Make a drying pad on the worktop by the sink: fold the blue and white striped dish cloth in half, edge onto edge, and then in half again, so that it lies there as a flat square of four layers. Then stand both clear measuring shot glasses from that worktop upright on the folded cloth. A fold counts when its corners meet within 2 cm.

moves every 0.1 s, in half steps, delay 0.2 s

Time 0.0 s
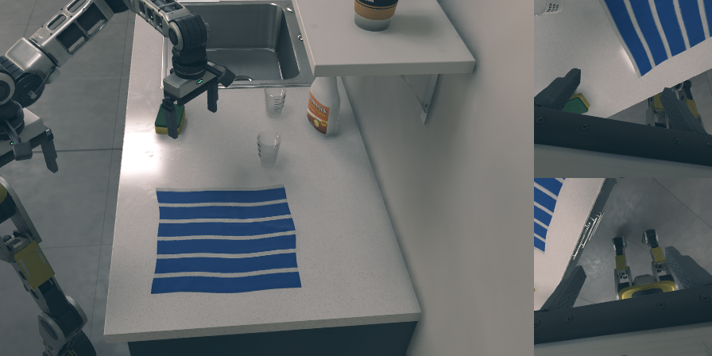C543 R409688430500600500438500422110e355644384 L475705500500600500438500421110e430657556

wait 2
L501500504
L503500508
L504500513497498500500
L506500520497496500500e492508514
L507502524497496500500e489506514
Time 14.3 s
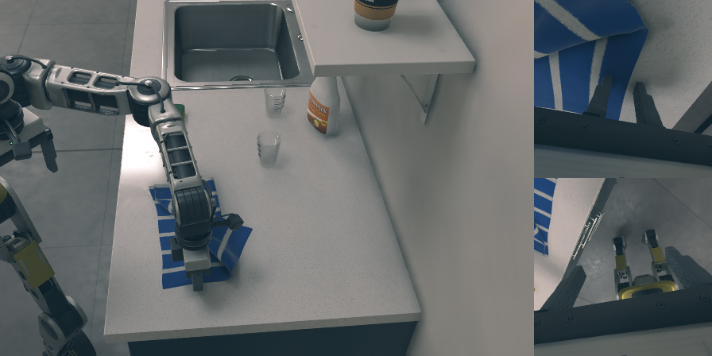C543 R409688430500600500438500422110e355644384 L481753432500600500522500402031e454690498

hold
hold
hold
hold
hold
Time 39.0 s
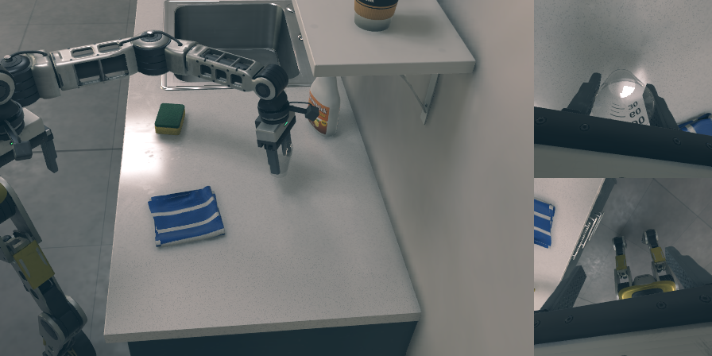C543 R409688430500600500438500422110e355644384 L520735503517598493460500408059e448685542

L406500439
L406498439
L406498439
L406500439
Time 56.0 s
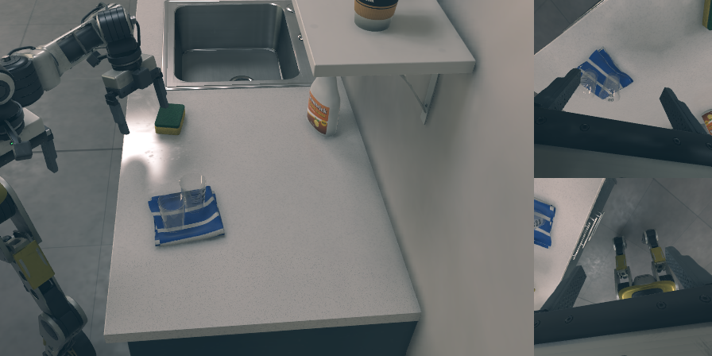C543 R409688430500600500438500422110e355644384 L448709507521597485558500581110e418690576

hold
hold
hold
hold
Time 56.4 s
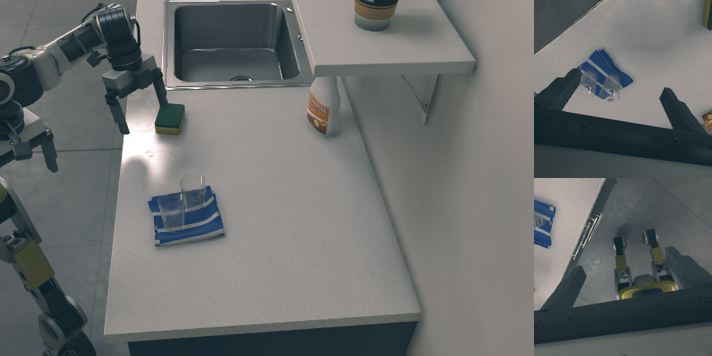C543 R409688430500600500438500422110e355644384 L448709507521597485558500581110e418690576

done
